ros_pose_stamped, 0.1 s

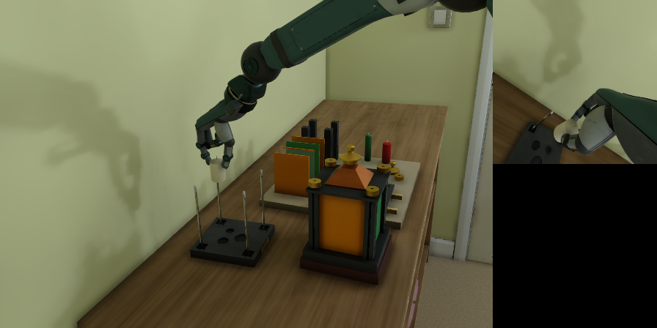R 357 -663 997, 0 0 -100, 39 -92 0, 15, tips 15 26 124, 15 67 125, 6 45 63. Base. Camera 760 125 1353, -48 -79 -38, -84 54 -6
pose: {position: {x: 0.3566, y: -0.6627, z: 0.9973}, orientation: {x: 0.980, y: 0.199, z: 0.000, w: 0.001}}
gripper: {position: 0.0150}
thumb: {thumb_x: 0.0152, thumb_y: 0.0260, thumb_z: 0.1238}
index: {index_x: 0.0152, index_y: 0.0675, index_z: 0.1249}
middle: {middle_x: 0.0064, middle_y: 0.0445, middle_z: 0.0633}
base: {forward: 0.0000, left: 0.0000, turn_left: 0.000}

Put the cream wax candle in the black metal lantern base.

pose: {position: {x: 0.3274, y: -0.6532, z: 0.9942}, orientation: {x: 0.983, y: 0.181, z: 0.000, w: -0.004}}
gripper: {position: 0.0006}
thumb: {thumb_x: 0.0162, thumb_y: 0.0341, thumb_z: 0.1219}
index: {index_x: 0.0163, index_y: 0.0585, index_z: 0.1229}
middle: {middle_x: 0.0064, middle_y: 0.0445, middle_z: 0.0632}
